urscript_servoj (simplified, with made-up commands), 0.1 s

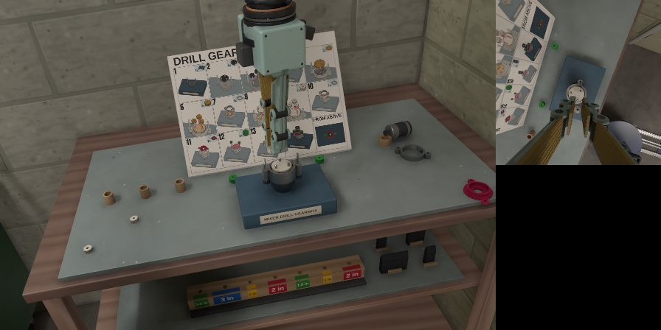R joints 42 40 109 2 32 36, 575 -482 182, 0 2 -100, -98 -19 0, 15. Torso joints 164. Camera -162 -364 637, 82 -6 -56, -15 -98 -11
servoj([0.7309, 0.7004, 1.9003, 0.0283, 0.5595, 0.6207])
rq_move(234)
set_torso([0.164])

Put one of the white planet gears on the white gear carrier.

servoj([0.7512, 0.7380, 1.8671, 0.0002, 0.5355, 0.6252])
rq_move(242)
